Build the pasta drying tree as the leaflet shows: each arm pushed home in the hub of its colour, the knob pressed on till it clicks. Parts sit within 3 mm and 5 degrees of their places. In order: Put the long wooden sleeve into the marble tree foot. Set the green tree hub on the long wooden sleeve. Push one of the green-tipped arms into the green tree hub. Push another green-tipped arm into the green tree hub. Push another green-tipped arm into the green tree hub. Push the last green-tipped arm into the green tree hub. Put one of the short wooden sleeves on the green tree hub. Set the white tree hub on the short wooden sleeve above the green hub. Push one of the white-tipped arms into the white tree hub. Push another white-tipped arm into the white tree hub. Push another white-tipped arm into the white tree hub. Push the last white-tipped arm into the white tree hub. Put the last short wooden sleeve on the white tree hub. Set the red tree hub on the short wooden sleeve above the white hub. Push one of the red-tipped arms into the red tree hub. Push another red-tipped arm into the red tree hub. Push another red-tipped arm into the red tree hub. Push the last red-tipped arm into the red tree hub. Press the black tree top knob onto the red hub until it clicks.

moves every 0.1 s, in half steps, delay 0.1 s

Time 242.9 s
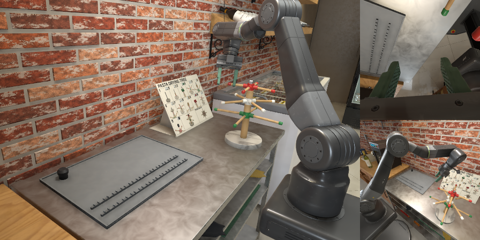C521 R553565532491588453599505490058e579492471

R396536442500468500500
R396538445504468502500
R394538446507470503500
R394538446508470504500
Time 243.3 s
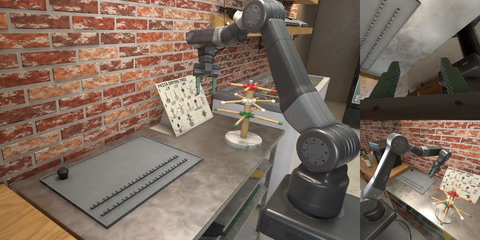C521 R530574520503588453599504514058e565494467

R392538447507472507500
R392540447509472509500
R392540447511472509500
R392540447513472511500
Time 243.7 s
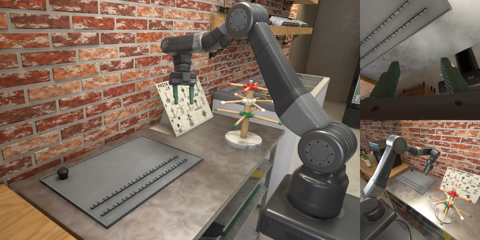C521 R504584508510591461592507538058e549499459

R392540450514472512500
R392540450514472512500
R391540448515474514500
R391540448516474515500
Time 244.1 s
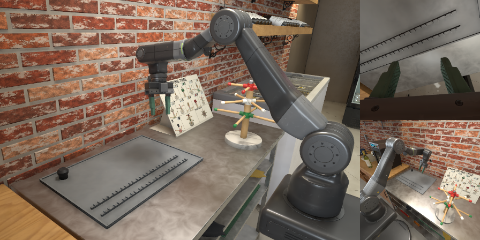C521 R480593497510595472581509558058e536505452

R392540450516474515500
R392540450515476517500
R389540449516476518500
R389540449517476520500
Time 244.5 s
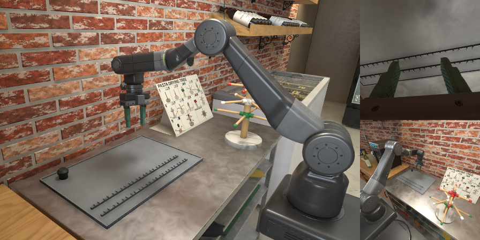C521 R457602486503599484568510573058e525513443

R389542449516476523500
R390542451516478523500
R390542451518478524500
R389542452519478526500
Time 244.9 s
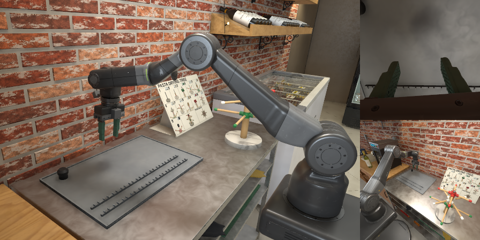C521 R435610476492600494554509584058e517521437

R392542453519476526500
R398542455519478526500
R406542459518480524500
R425538468515484521500
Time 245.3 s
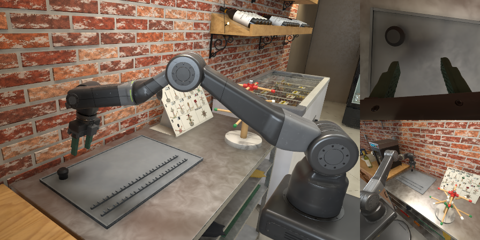C521 R412620466475597505538505593058e508534429

R444532477513486518500
R465520489509490513500
R481512494506494508500
R492504499
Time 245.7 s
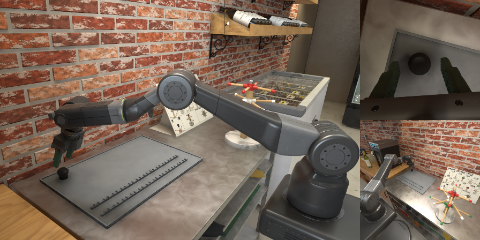C521 R398627460463592510527500596058e503544424

hold
hold
hold
hold
hold
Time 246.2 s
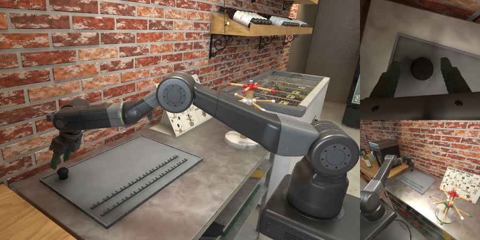C521 R397628459461591511526500597058e503545424

R505498504
hold
R505496504
hold
hold
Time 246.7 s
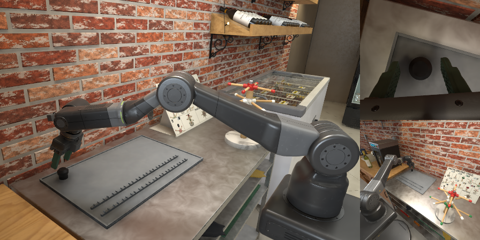C521 R397628460461591511526500597058e503545424

R503500498
R502512499
R502526499
R503540500
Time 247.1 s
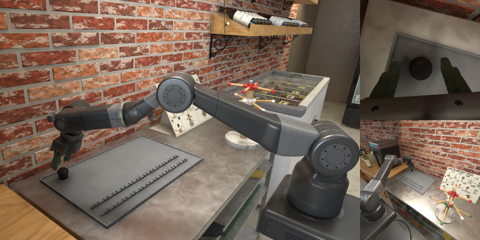C521 R397630460461591511526500597058e503546424

R503544500
R503540500
R503530500
R503516500
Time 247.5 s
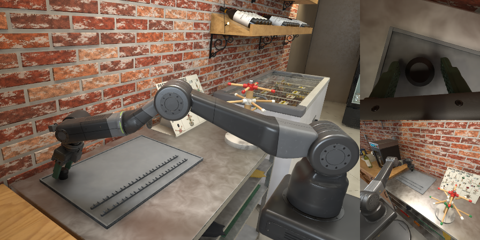C521 R397640460461591511526500597058e501552424

hold
hold
R504496499498500501460
R503496500498500501460
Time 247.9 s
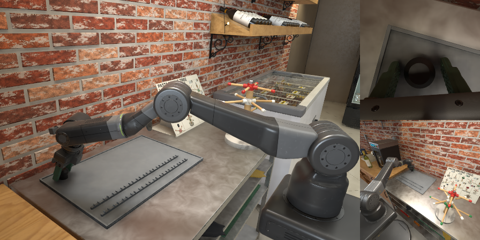C521 R397640460461591511526500597058e501553424

R503498500500500500460
R503498500
R503498500500500500461
R503498500
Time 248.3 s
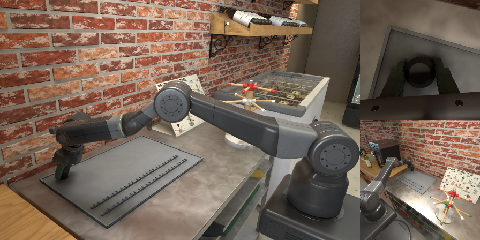C521 R397640460461591511526500597039e501553424

R503496500
R503484500
R503470500
R504458499
R504456499
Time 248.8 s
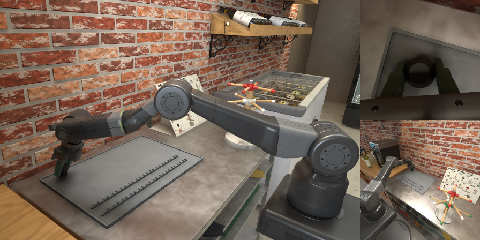C521 R397637460461591511526500597039e502551424

R502464499
R503478500
R503490500
hold
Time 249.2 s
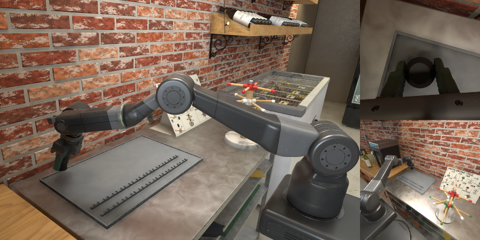C521 R397631460461591510526500597039e503547424

hold
R503496500
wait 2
R516486508499502498500
R535472517498504494500
R561456530496506491500
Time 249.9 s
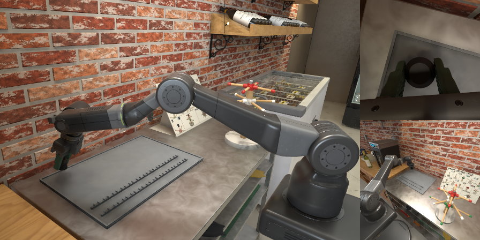C521 R398630460461592510527500596039e503545424

R581450540495508486500
R598446550493510483500
R605448552491512481500
R610448556493514483500
